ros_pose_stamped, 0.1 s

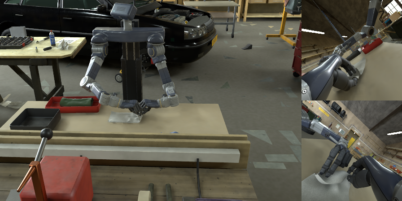R 561 123 872, 0 56 -83, 0 83 56, 0, tips 17 41 123, 25 54 126, 4 48 123, -10 43 56, -22 42 51. L 484 114 845, 11 -66 -74, -13 73 -67, 13, tips 15 -30 124, 24 -58 126, 6 -58 126, -10 -40 66, -22 -39 59. Base. Camera 2213 287 1744, -90 -5 -43, -5 100 -1
right_pose: {position: {x: 0.5608, y: 0.1225, z: 0.8716}, orientation: {x: 0.000, y: 0.956, z: 0.294, w: 0.002}}
right_gripper: {position: 0.0000}
right_thumb: {thumb_x: 0.0172, thumb_y: 0.0413, thumb_z: 0.1235}
right_index: {index_x: 0.0247, index_y: 0.0544, index_z: 0.1257}
right_middle: {middle_x: 0.0039, middle_y: 0.0484, middle_z: 0.1230}
right_ring: {ring_x: -0.0098, ring_y: 0.0427, ring_z: 0.0560}
right_little: {little_x: -0.0219, little_y: 0.0418, little_z: 0.0507}
left_pose: {position: {x: 0.4836, y: 0.1144, z: 0.8448}, orientation: {x: -0.081, y: 0.929, z: -0.360, w: 0.030}}
left_gripper: {position: 0.0129}
left_thumb: {thumb_x: 0.0150, thumb_y: -0.0303, thumb_z: 0.1244}
left_index: {index_x: 0.0237, index_y: -0.0582, index_z: 0.1257}
left_middle: {middle_x: 0.0059, middle_y: -0.0582, middle_z: 0.1258}
left_ring: {ring_x: -0.0096, ring_y: -0.0402, ring_z: 0.0656}
left_little: {little_x: -0.0215, little_y: -0.0387, little_z: 0.0593}
base: {forward: 0.0000, left: 0.0000, turn_left: 0.000}

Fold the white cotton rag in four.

right_thumb: {thumb_x: 0.0183, thumb_y: 0.0638, thumb_z: 0.1127}
right_index: {index_x: 0.0207, index_y: 0.0404, index_z: 0.1197}
right_middle: {middle_x: 0.0048, middle_y: 0.0410, middle_z: 0.1186}
right_ring: {ring_x: -0.0099, ring_y: 0.0429, ring_z: 0.0560}
right_little: {little_x: -0.0215, little_y: 0.0416, little_z: 0.0510}
left_pose: {position: {x: 0.4824, y: 0.1170, z: 0.8431}, orientation: {x: -0.081, y: 0.929, z: -0.359, w: 0.030}}
left_gripper: {position: 0.0032}
left_thumb: {thumb_x: 0.0150, thumb_y: -0.0353, thumb_z: 0.1244}
left_index: {index_x: 0.0237, index_y: -0.0522, index_z: 0.1257}
left_middle: {middle_x: 0.0059, middle_y: -0.0522, middle_z: 0.1258}
left_ring: {ring_x: -0.0097, ring_y: -0.0402, ring_z: 0.0657}
left_little: {little_x: -0.0213, little_y: -0.0387, little_z: 0.0593}
